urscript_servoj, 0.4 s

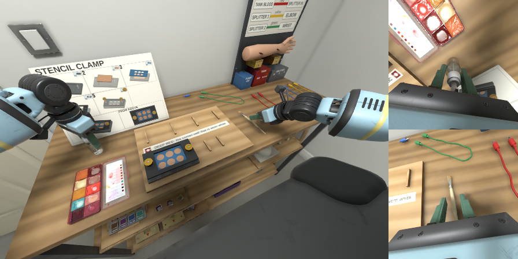R joints 114 95 -100 118 58 -39 37, 500 -487 45, 70 1 -71, 3 -100 1, 31. L joints 114 27 -82 73 85 -96 -2, 609 186 67, -2 1 -100, 74 68 0, 34. Torso joints 395. Base. Head -24 46. Camera 192 -33 440, 63 -28 -72, -41 -91 0
servoj([1.9869, 1.6494, -1.7406, 2.0639, 1.0045, -0.6776, 0.6434]) # right
rq_move(183) # right
servoj([1.9926, 0.4786, -1.4373, 1.2733, 1.4882, -1.6762, -0.0394]) # left
rq_move(176) # left
set_torso([0.395])
set_base([0.000, 0.000, 0.0000])
set_head([-0.4206, 0.8044])

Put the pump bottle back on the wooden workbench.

servoj([1.9871, 1.6496, -1.7402, 2.0641, 1.0053, -0.6781, 0.6430]) # right
servoj([1.9902, 0.4312, -1.4346, 1.2009, 1.4656, -1.6687, -0.6303]) # left
rq_move(204) # left
set_head([-0.4192, 0.8045])
